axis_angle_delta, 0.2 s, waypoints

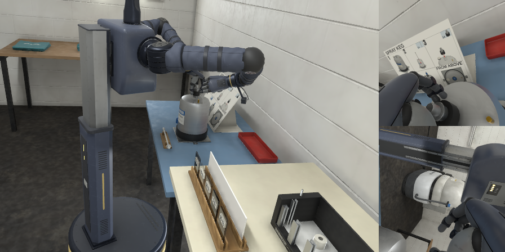R 399 -106 1043, 3 86 -50, -100 4 0, 15, tips 15 25 124, 16 68 125, 6 43 75, -10 40 66, -21 39 59. L 457 38 989, 0 0 -100, -99 -15 0, 50, tips 15 -14 125, 24 -79 125, 6 -79 125, -10 -41 61, -21 -40 56. Base. Camera -510 -1206 1502, 55 72 -42, 82 -56 10

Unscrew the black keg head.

right position: 0.0 0.0 0.0; gripper: 1.6; thumb: 0.0 -0.1 0.0; index: 0.0 0.0 0.0; middle: 0.0 0.0 0.0; ring: 0.0 0.0 0.0; little: 0.0 0.0 0.0
left position: 0.1 0.1 0.1; rotation: 0.00 0.00 -1.00 25.5; gripper: 5.0; thumb: 0.0 0.0 0.0; index: 0.0 0.0 0.0; middle: 0.0 0.0 0.0; ring: 0.0 0.1 0.4; little: 0.0 0.0 0.2
base: 0.0 0.0 0.0
